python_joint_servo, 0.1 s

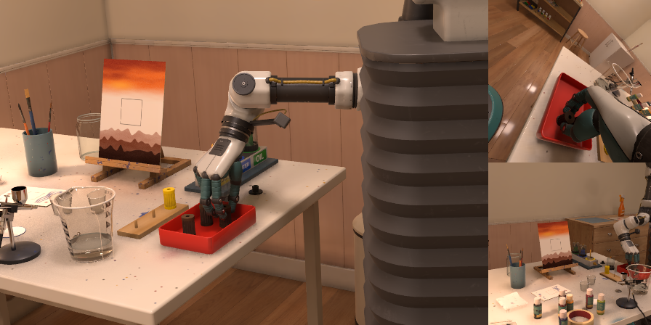R joints 2 2 91 33 -72 -59, 407 -156 768, 0 0 -100, 58 81 0, 18, tips 15 29 125, 24 62 125, 7 63 125, -10 43 56, -22 42 51. Torso joints 446. Base. Camera 205 1306 1338, 10 -95 -31, -99 -9 -6
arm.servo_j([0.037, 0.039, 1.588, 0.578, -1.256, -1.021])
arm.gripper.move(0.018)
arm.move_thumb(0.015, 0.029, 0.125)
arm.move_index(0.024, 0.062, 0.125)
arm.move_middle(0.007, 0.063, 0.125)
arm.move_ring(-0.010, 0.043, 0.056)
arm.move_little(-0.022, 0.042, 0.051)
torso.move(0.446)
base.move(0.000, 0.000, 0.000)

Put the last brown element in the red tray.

arm.servo_j([0.036, 0.041, 1.621, 0.579, -1.287, -1.011])
arm.gripper.move(0.026)
arm.move_thumb(0.015, 0.025, 0.125)
arm.move_index(0.024, 0.067, 0.125)
arm.move_middle(0.007, 0.068, 0.125)
arm.move_little(-0.021, 0.041, 0.051)
